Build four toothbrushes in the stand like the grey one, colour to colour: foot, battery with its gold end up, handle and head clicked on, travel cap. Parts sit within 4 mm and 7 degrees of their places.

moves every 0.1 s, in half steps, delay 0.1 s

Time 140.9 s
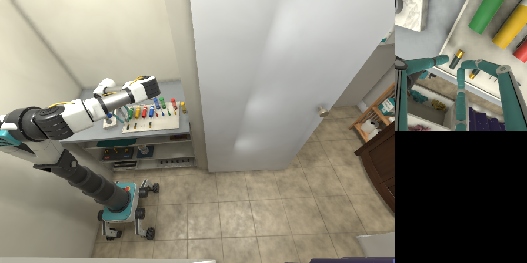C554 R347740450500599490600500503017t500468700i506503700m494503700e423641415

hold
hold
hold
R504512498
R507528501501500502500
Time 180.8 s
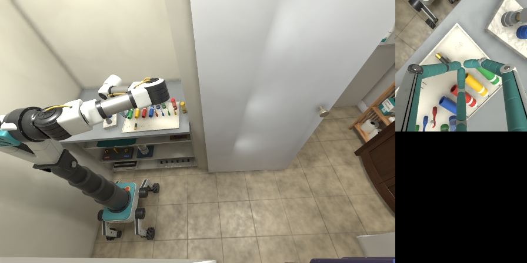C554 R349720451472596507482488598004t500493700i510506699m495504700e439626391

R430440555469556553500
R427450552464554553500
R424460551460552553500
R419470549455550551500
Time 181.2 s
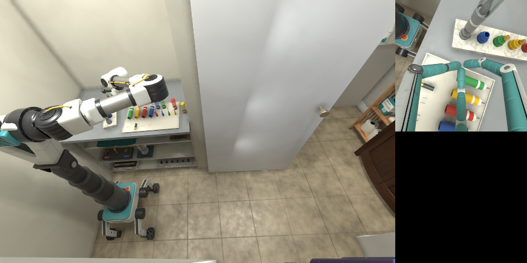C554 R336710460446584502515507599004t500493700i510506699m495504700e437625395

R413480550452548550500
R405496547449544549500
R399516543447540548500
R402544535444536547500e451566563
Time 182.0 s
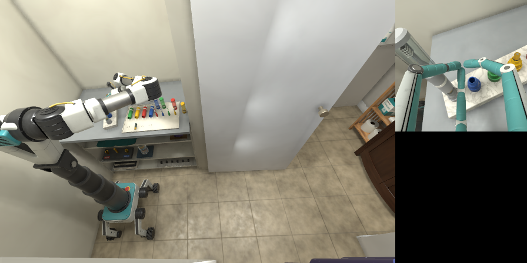C554 R308718472412547494532568566004t500493700i510506699m495504700e425640412

R491544495
R496518495
hold
hold
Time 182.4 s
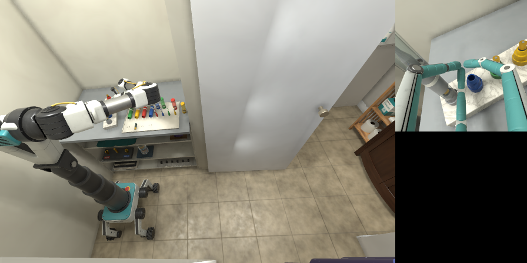C554 R306726471410543495531572562004t500493700i510506699m495504700e421649413

R522480499502498499500
R546462499508494499500
R562448497526484495500
R562444492548470490500e536456469
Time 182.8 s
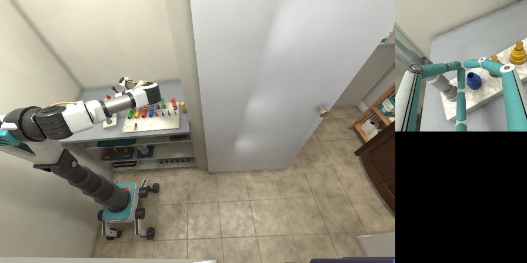C554 R312722472410544494530569566004t500493700i510506699m495504700e425647410

R555446486561460484500
R552450484567454479500
R549458478566450477500
R548462475567448475500
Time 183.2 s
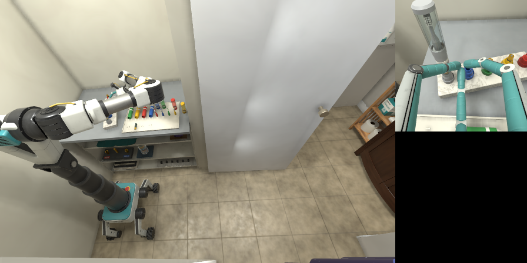C554 R322714469418556491516538591004t500493700i510506699m495504700e430639405

R546470471566448475500
R542476466565448474500
R540484463562446472500
R537490460561446471500
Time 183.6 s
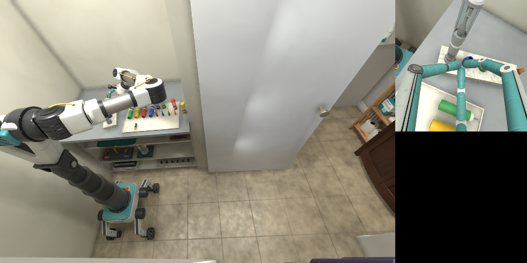C554 R330712465428569492494505600004t500493700i510506699m494504700e433635401

R536496458560444467500e522478462
R535502456557444466500e521480462
R533508457556442464500e521482462
R533516455554442463500
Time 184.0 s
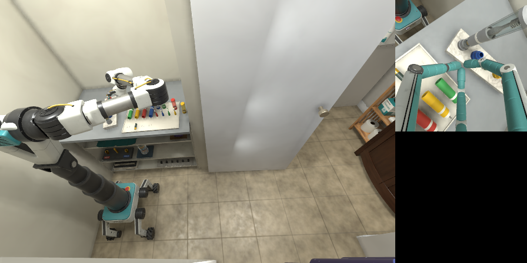C554 R338713458446584499457474587004t500493700i510506699m494504700e438631393

R533522455551440462500
R533528455548440459500
R534538454542438457500
R534546454539438454500
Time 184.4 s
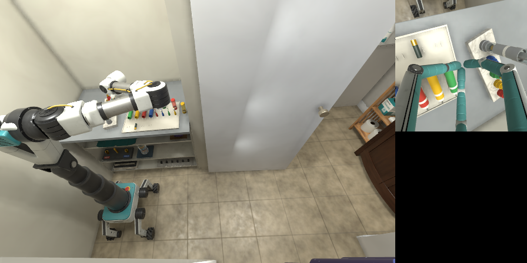C554 R344717452463593507429466561004t500493700i510506699m495504700e439631390

R535556456535436452500
R536568458531436451500
R533580461526438449500
R529588467521444454500
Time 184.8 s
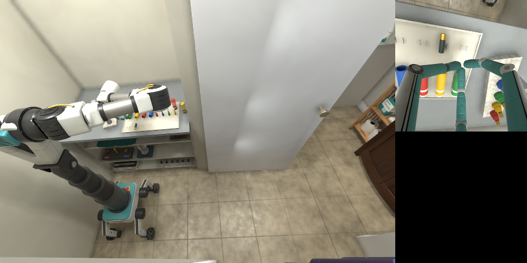C554 R353729445487598517404484521004t500493700i510506699m494504700e439636389

R522586475514458463500e485540520
R514574483509474476500e489530514
R509550490
hold
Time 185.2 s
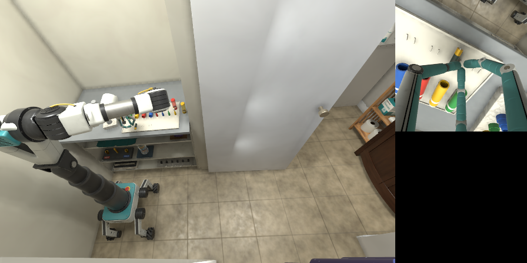C554 R357742442500597522400500501004t500493700i510506699m495504700e436642393

hold
hold
hold
Rt500495499i495497501
Rt500496499
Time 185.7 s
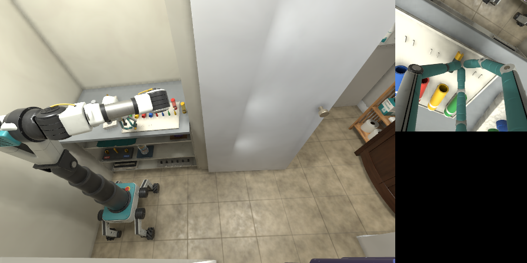C554 R357744442500597523400500501004t500493700i510506699m494504700e436643393

Rt500495499i496498500
Rt500493500
Rt500492500
Rt500491501
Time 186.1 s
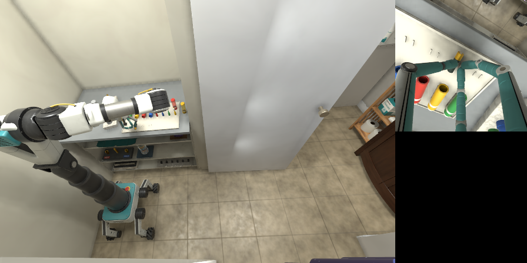C554 R357744442500597523400500501007t500483699i506503700m494503700e436643393

Rt500491501
Rt500491501
Rt500492500
hold
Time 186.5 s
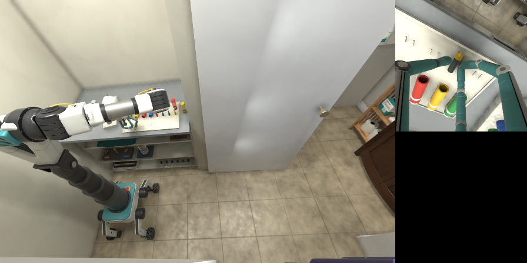C554 R357744442500597523400500501015t500471700i506503700m494503700e436643393

hold
Rt500499500
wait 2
R495512498503500501500
R491528500504500500500
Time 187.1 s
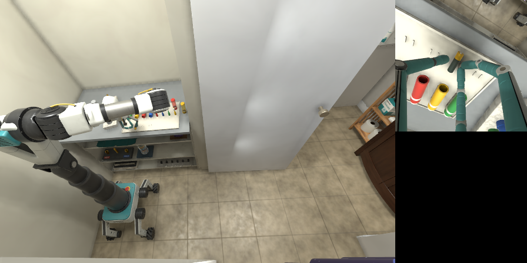C554 R357744442500597523400500501017t500469699i506503700m494503700e436643393

R495538498
R497534499
R501522497
hold
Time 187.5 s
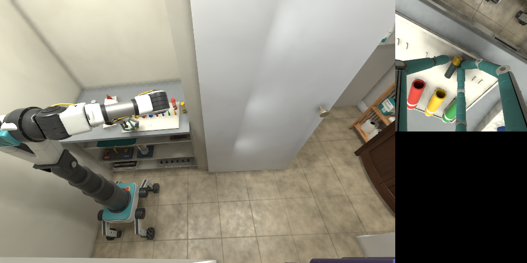C554 R357750442500597524400500501017t500469699i506503700m494503700e435646394

hold
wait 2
Rt500505502
hold
Rt500507501
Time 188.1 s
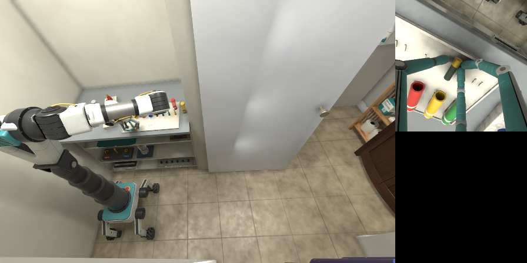C554 R357750442500597524400500501015t500472701i506503700m494503700e435646393

Rt500510499
Rt500510499
Rt500510499
Rt500511498i499498500
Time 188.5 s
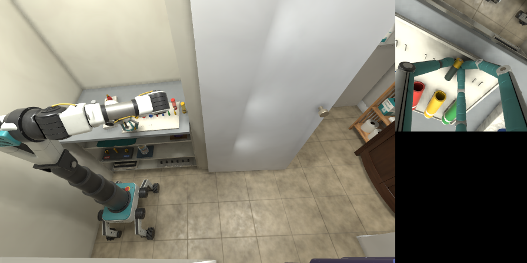C554 R357750442500597524400500501010t500481701i506505700m494504700e435646393

Rt500512497i499496499m501497499
Rt500514496i499493499m501494499
Ri498490498m501492498
Rt500514496i498488497m502489498
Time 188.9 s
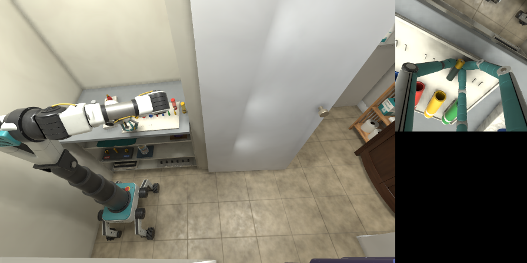C554 R357750442500597524400500501009t500484701i506506700m494506700e435646393

Ri497487496m502488497
hold
hold
R497486499
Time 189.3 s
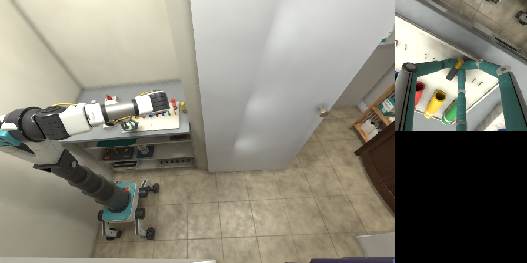C554 R357750442500597524400500501008t500483701i506504699m494504700e435646393

R497474499
R497462499
R497462497
R499470498
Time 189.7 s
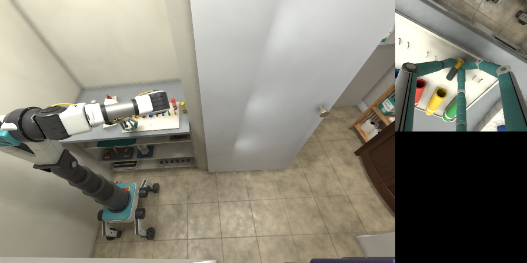C554 R357746442500597524400500501008t500483701i506504699m494504700e436644393

hold
hold
hold
hold
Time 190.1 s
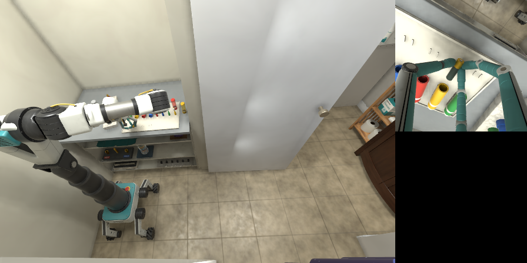C554 R357744442500597524400500501008t500483701i506504699m494504700e436644392

R490468502495506509500
R484438507487514521500
R470408522477524537500
R457396536465532550500
R446396552456536559500
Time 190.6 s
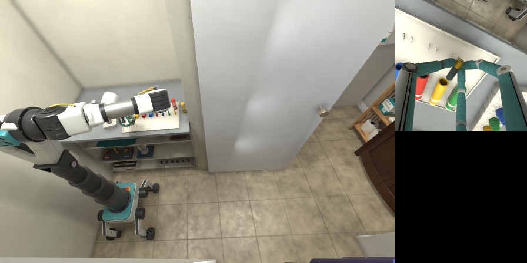C554 R355737443492598519401491507008t500483701i506504699m494504700e438639390

R441404563450538559500e495452524
R436416568443538558500e482466547
R432428569439538555500
R426438570434536553500
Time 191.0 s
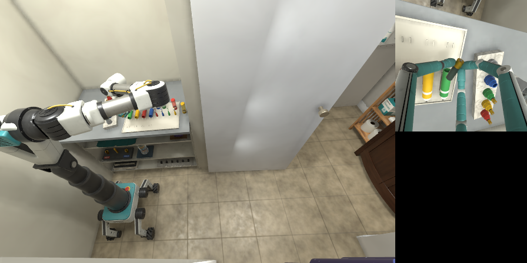C554 R343719453459591496415464537008t500483701i506504699m494504700e436631397

R423448569430532550500
R416460568427528548500
R409472566425526544500
R399490564422522541500
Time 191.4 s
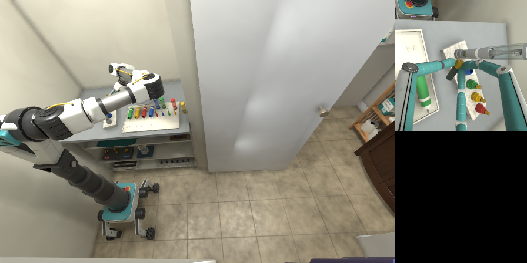C554 R329710464433569473435463566008t500483701i506504699m494504700e425635412

R394510562423518538500
R399544553425512533500e355622588
R409574542430508529500e337646568
R434594525444504522500e344642543
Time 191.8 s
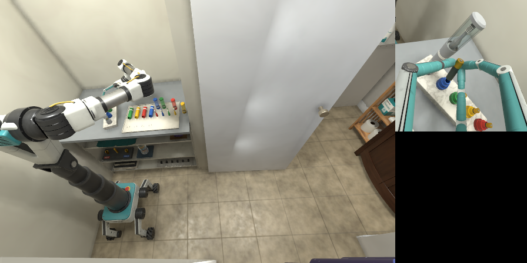C554 R312711473418538456448484584008t500483701i506504699m494504699e403653428

R458600510461504515500
R480578500479502507500
R493544494
hold
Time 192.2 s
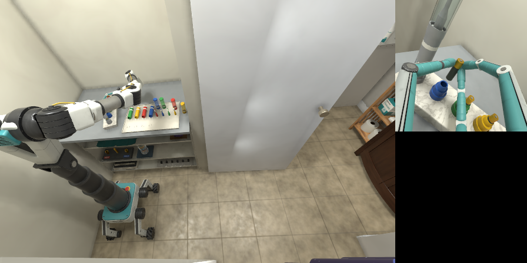C554 R305725475415520451449499586008t500483701i506504699m494504699e385667432

R500502496
hold
hold
hold
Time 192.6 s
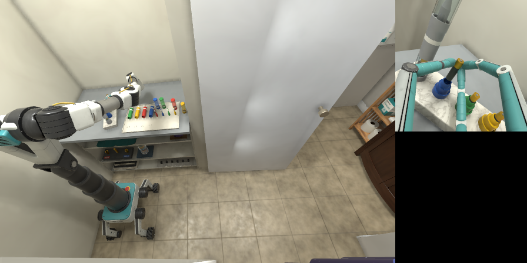C554 R305726475415520451450499586008t500483701i506504699m494504699e385668432

R499502498499502503500
R499506498497504503500
R499510498
R499510498499502503500
R497510499
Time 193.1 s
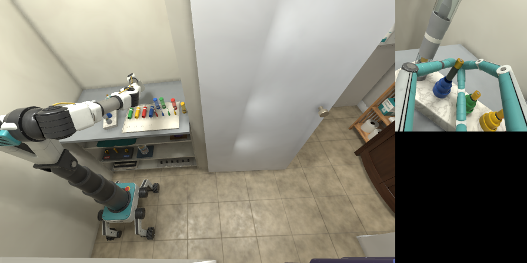C554 R305728475414518452451500587008t500483701i506504699m494504699e384669431

R497510497
R497506497
hold
hold
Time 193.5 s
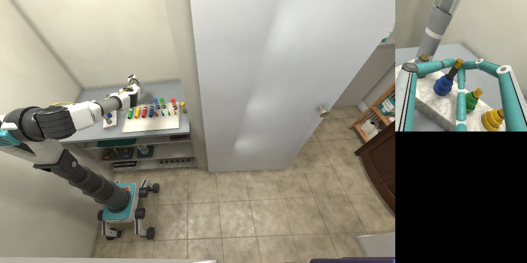C554 R305730475414517452451499587008t500483701i506504699m494504699e382670432

R498498496
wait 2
R498506496
R498516496
R497526497
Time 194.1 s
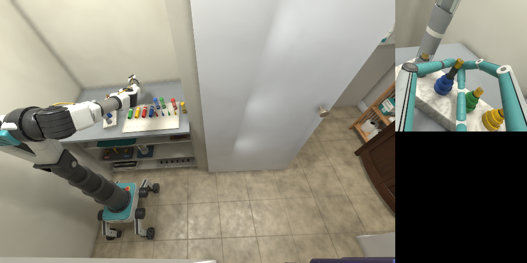C554 R305730475414517452451499587008t500483701i506504699m494504699e381670432

R497526497
R497518497
hold
hold
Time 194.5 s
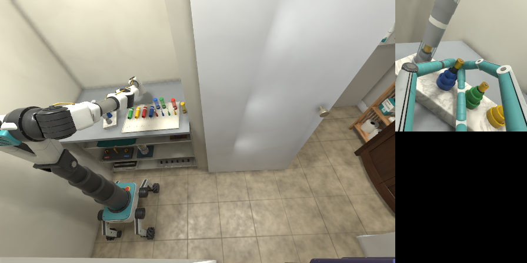C554 R305735475414517452451499587008t500482701i506504699m494504700e375672433

hold
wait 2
R499496494
R499496492
hold
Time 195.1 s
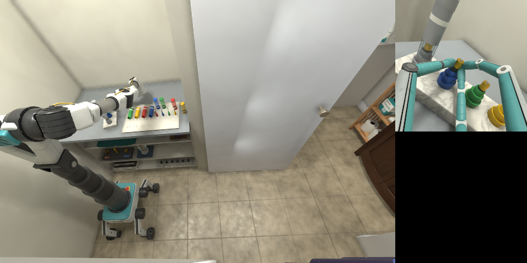C554 R305735475414517452451499587008t500482701i506504699m494504699e375672433

hold
hold
Rt500493499i500499500m500499500
Rt500496498i500498500m501499500
